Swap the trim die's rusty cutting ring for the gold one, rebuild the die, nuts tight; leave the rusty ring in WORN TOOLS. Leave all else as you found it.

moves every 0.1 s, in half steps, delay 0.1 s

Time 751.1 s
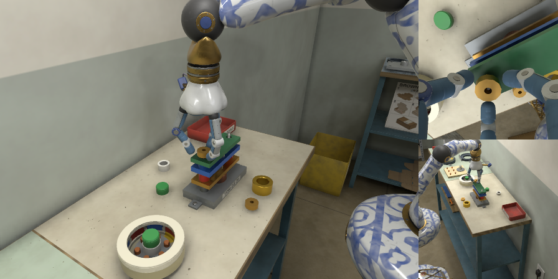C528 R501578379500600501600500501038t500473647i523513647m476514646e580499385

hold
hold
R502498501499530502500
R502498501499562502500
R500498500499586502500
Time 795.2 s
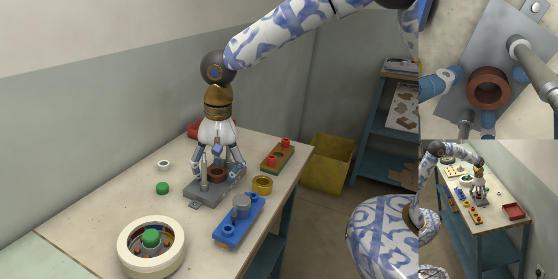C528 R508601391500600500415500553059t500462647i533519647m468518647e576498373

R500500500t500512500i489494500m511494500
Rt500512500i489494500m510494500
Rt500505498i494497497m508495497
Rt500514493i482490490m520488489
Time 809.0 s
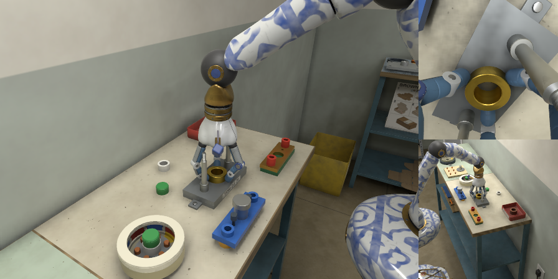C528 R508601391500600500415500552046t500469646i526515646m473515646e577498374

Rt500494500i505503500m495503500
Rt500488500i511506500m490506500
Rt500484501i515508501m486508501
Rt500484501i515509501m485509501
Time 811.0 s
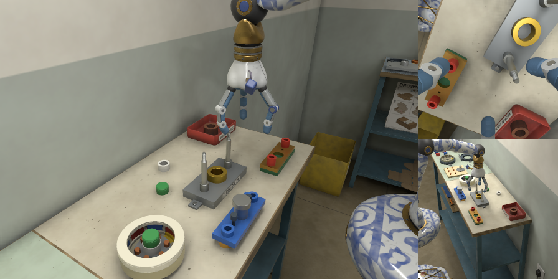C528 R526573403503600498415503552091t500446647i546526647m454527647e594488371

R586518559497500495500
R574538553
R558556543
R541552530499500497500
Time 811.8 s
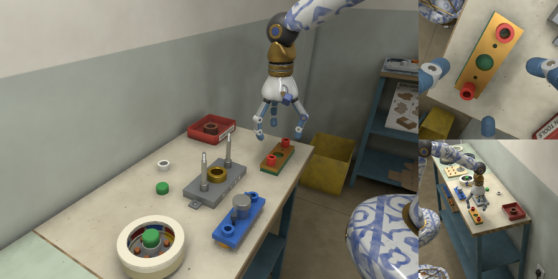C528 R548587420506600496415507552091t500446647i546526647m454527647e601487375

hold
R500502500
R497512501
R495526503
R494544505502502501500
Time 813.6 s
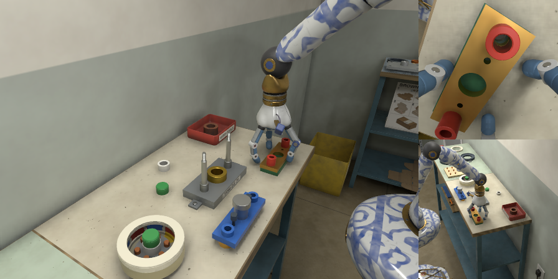C528 R547605420506600497416507553079t500452647i541523647m459523647e593492382

Ri489494500m511494500
Ri489494500m511494500
Ri489494500m511494500
Ri498499500m511493500
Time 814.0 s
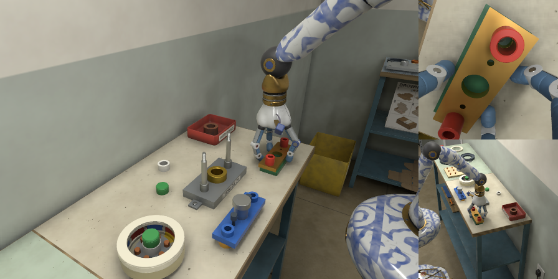C528 R547605420506600497416507553060t500451647i528516647m472517647e593492382

Rt500504499i496497498m503497498
Rt500518497i482489491m516490491
Rt500533491i467481479m530482478
Rt500543484i462477469m538476468
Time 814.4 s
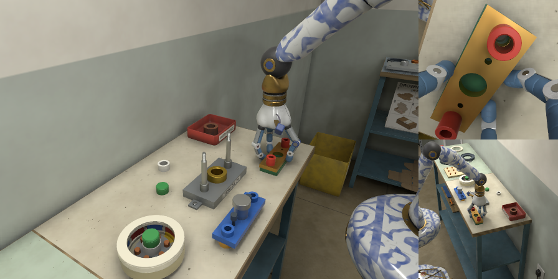C528 R547605420506600497416507553047t500453646i520513645m481513645e593492382

Rt500543483i475478477m526477477
Ri476479477m524479477
Ri477479478m523479478
hold
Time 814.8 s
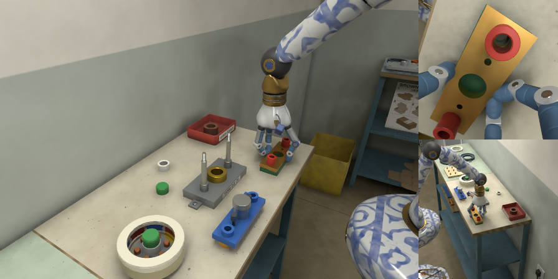C528 R547605420506600497416507553031t500454646i505511639m495511639e593492382

R500496500
R500484500i477478477m524478476
R500470500
R498450499498500499500
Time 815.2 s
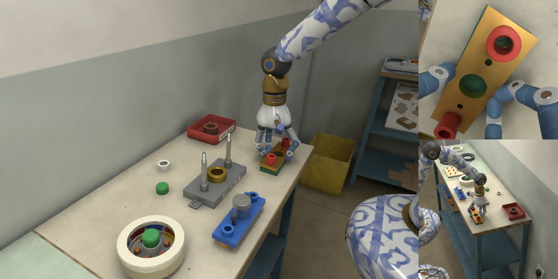C528 R547604420506600497416507553031t500455646i505511639m494511640e593491382

R497430497
R488418490
R479414481499500497500
R469420473
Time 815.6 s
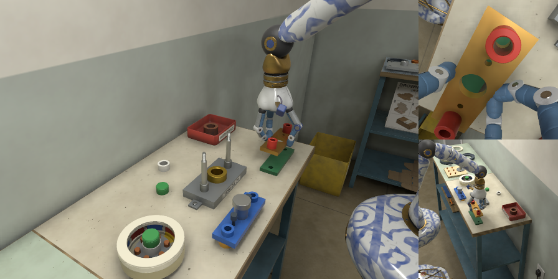C528 R546591419506600496415507553031t500455646i505511639m495511640e598488377

R459428470
R446446464499500497500
R434464458
R422482454499498497500
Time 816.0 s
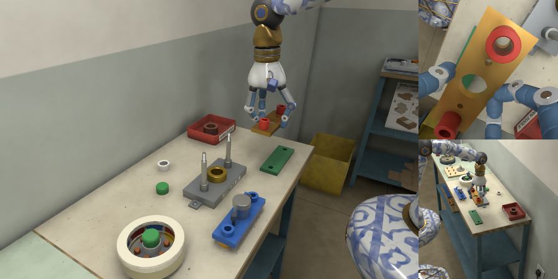C528 R537576413507600496416509553031t500455646i505511639m495511640e597487374

R415494452
R413500451
R415500452498500499500
R427498458
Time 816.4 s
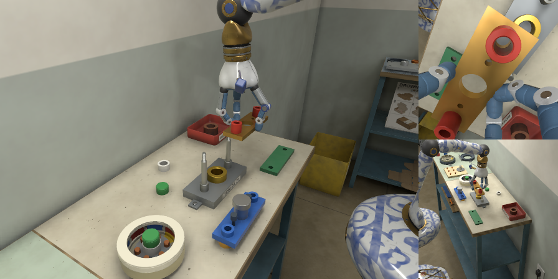C528 R519574402509599495415510552031t500455646i505511639m495511640e587492375

R437500466498500499500
R455498475
R470498482
R486496491
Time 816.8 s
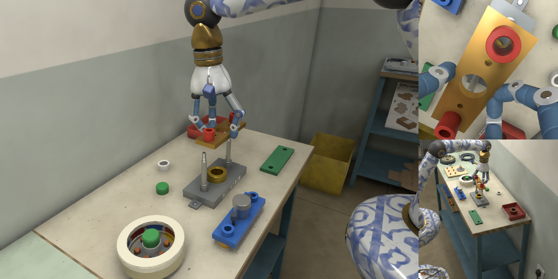C528 R506575394510599494415512552031t500455646i505511639m495511640e576498375

Rm524477475
hold
hold
R503506499503498499500
R503516497507496498500
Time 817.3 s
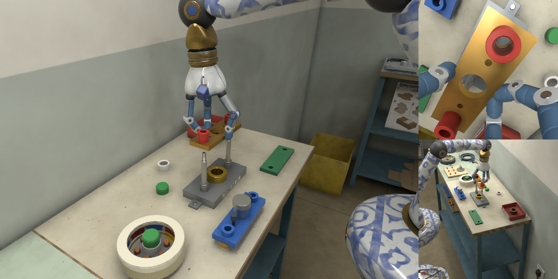C528 R504574393510599494415511552031t500455646i505511639m495511640e575499375

R501524496
R501526498503498499500
R501530503
R502534501
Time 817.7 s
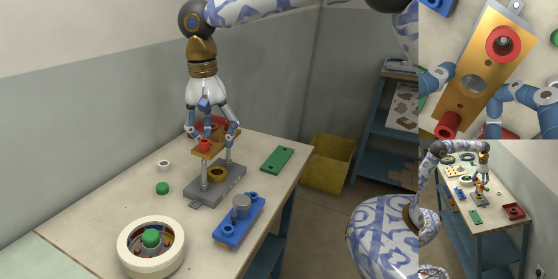C528 R504580393511599498414510551031t500455646i505511639m495511640e574499374

R502544501
R500550500e490512512
R502548501e488512513
R502542501
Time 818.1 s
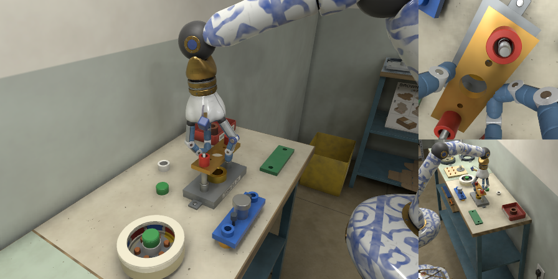C528 R504590393511599498414511551031t500455646i505511639m495511640e572501375

R501532498
R500520500
R502508501t500542484i477477476m524477474
hold
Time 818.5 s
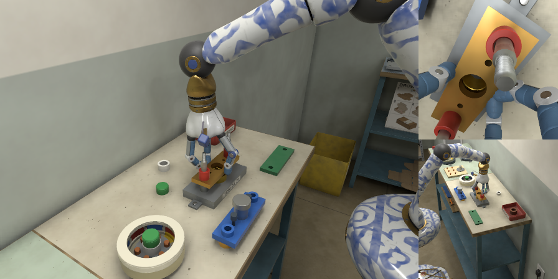C528 R504598393511599498414510551031t500455646i505511639m495511640e570503376

hold
R500500500t500523495i487488490m514488489
Rt500501500i499500500m501500500
Rt500499500i501500500m499500500
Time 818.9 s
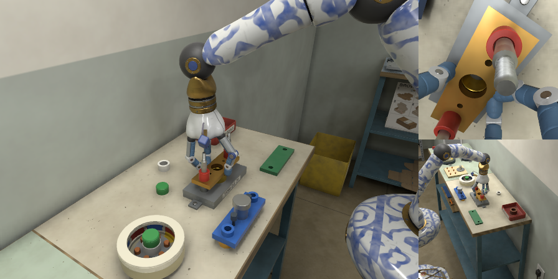C528 R504598393511599498414511551031t500454646i505512640m494511640e570503376

Rt500499500i501500500m499500500
Rt500499500i501500500m499500500
Rt500498500i502500500m499500500
Rt500492500i517506503m484506503
Rt500487500i534515505m467515504
Rt500485500i539515504m462514504
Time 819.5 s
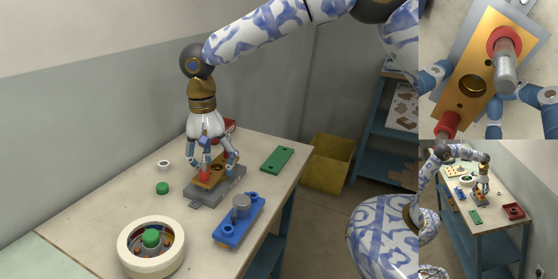C528 R504598393511599498414511551042t500449647i511515641m489514642e570503376

Rt500492500i525509502m475509502
R502498501t500499500i511502501m489503501
R503482499t500503500
R505460497t500504500m499500500
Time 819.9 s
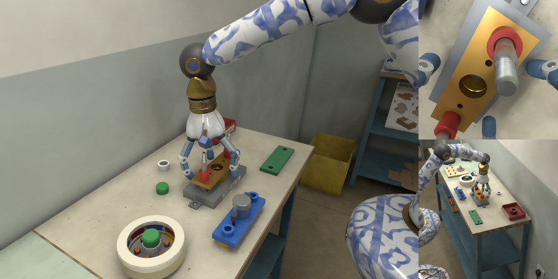C528 R504598393511599498414511551098t500436647i546528646m455527646e570503376

R505434497t500504500
R503414499499502502500t500504500
R501412496t500505500
R504424493t500505500
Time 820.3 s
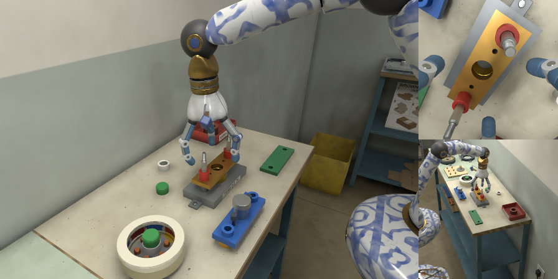C528 R505585392510599498414510551095t500441647i546527647m454527646e574499375

R512450476499500502500
R521476454
R531492430
R538500413497502501500
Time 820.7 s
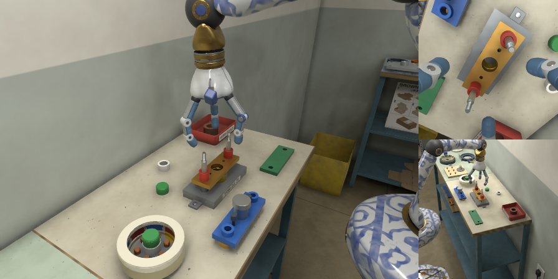C528 R507574387508600498414508551092t500446647i546527647m454527646e580495371

R541504404
R540508406499502502500
R525524422
R510538442497500501500
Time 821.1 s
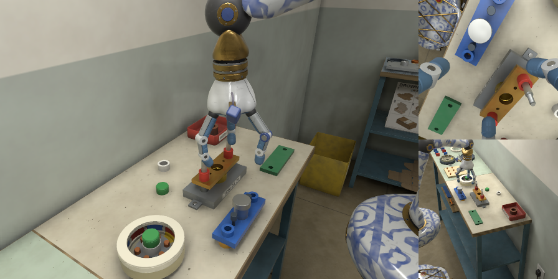C528 R516574367507600497415507552092t500446647i546527647m454527646e590488363

R499542464
R496538480
R497522491
R499508497
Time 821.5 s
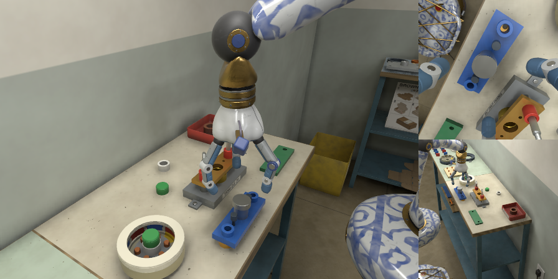C528 R517583358507600497415507552092t500446647i546527647m454527646e588489361

hold
hold
R497514501499500502500
R495532503
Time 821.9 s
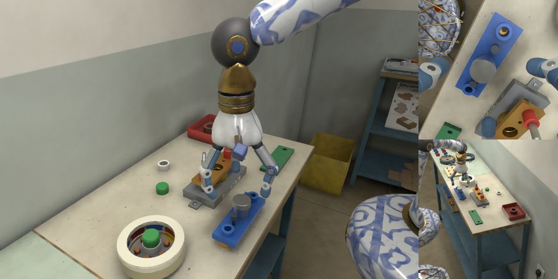C528 R517584358506600496415507552092t500446647i546527647m454527646e588489361

R492550504
R492560504
R495560503
R499550502
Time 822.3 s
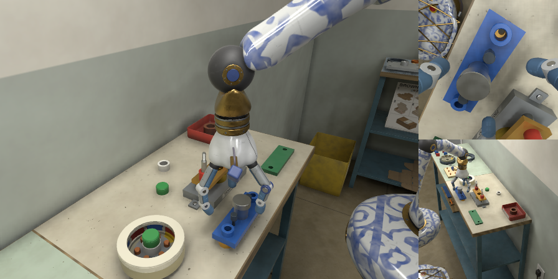C528 R515596359506600496415507552092t500446647i546527647m454527646e583491363

R499540502
R500528500
R500514500
hold
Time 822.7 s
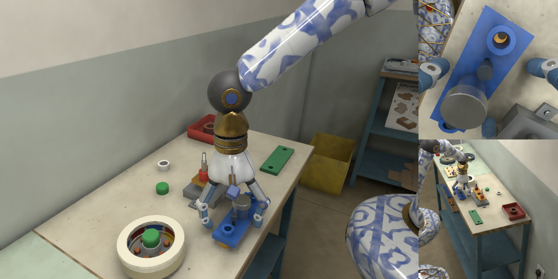C528 R515603359506600496415507552092t500446647i546527647m454527646e579494363

hold
Rt500502500i498499500m502498500
Rt500507500i493496500m507495500
Rt500511500i490494500m511493500
Rt500511500i490494500m511494500
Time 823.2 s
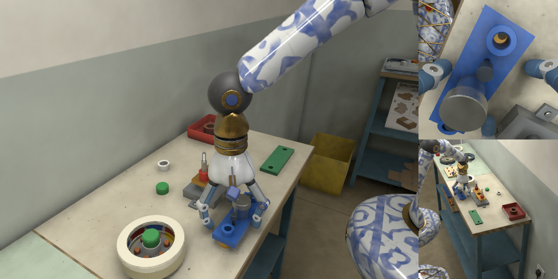C528 R515604359506600496415507552083t500450647i542525647m458524646e579494363

Rt500498500i490494500m510494500
Ri489494500m510494500
Ri489494500m510494500
Ri489494500m510494500
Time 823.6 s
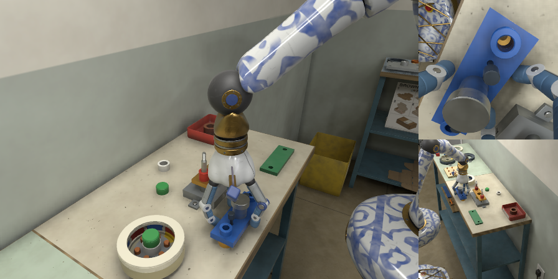C528 R515604359506600496415507552063t500451647i530517647m470517646e579494363

Ri489493500
Rt500505500i496497498m504498499
Rt500521497i482489490m518489491
Rt500534490i469482477m532481478
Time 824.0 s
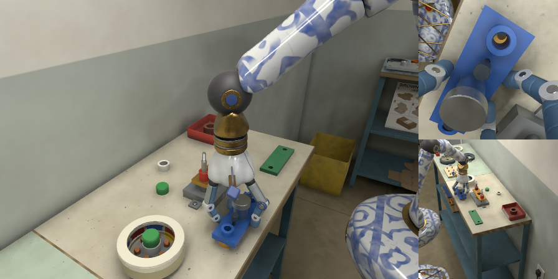C528 R515604359506600496415507552049t500452647i520513646m478513646e579494364

Rt500542483i464477468m537477468
Rt500541484i474478475m527479475
Rt500544482i479478480m522479480
R500498500t500543483
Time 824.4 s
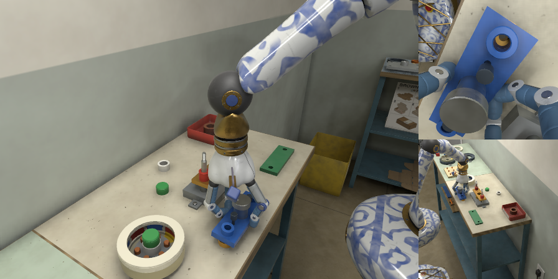C528 R515604359506600496415507552031t500455646i505511639m494511639e579494363

Rm521478480
hold
Ri480476479m521477479
hold
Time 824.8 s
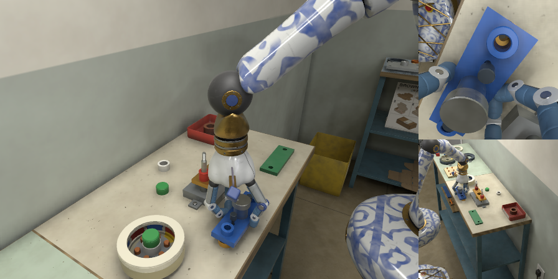C528 R515604359506600496415507552031t500455646i505511639m494511640e579494363

hold
Rm521476479
hold
R500486500
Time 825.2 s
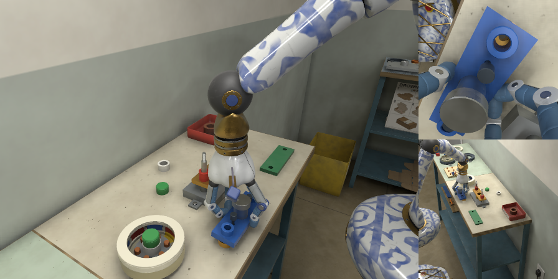C528 R515604359506600496415507552031t500455646i505511640m494511640e579494363

R500470500i481475479m520476478
R500448500
R500432500
R501420503m519475479
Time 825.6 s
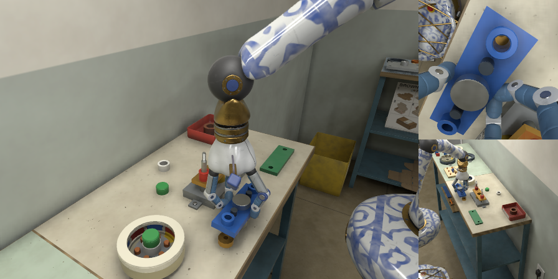C528 R515596359506600496415507552031t500454646i505511640m494511640e581492363

R501412503499500497500
R501416511
R501430523499500497500t500543482i482475480
R501452542
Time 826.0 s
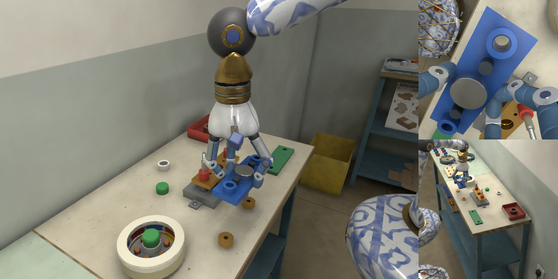C528 R515579360506600496415508552031t500454646i505511640m494511640e588489362

R502472561499500497500
R502486578
R501494590499500497500i483474481m518475480
R494500584
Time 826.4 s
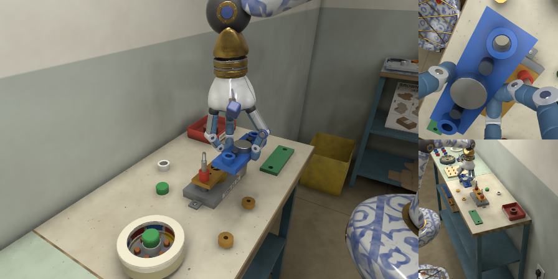C528 R515574375507600495415509552031t500454646i505511640m494511640e589489365

R481500572501500498500
R467498557501500498500
R454496546
R456496532
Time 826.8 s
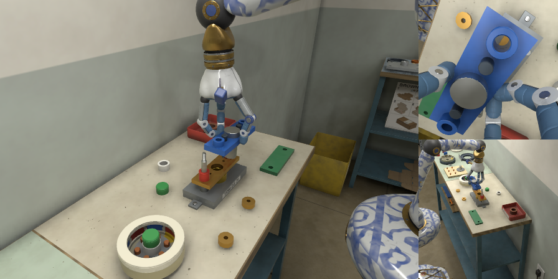C528 R510574389509599494415510552031t500454646i505511640m494511641e583493371

R469496519i485474481m517474480
R484496510500500500500
R495496503
hold
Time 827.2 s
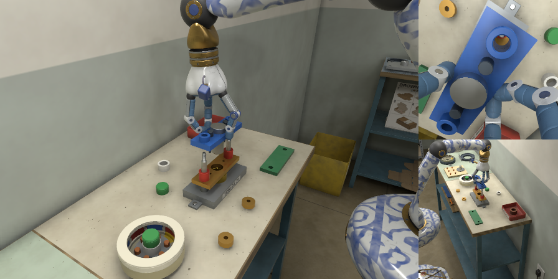C528 R504574393509599494415511551031t500454646i505511640m494511641e576498375

hold
R500496500i486473482m516474481
hold
R501504498501500496500
R501516496502498492500
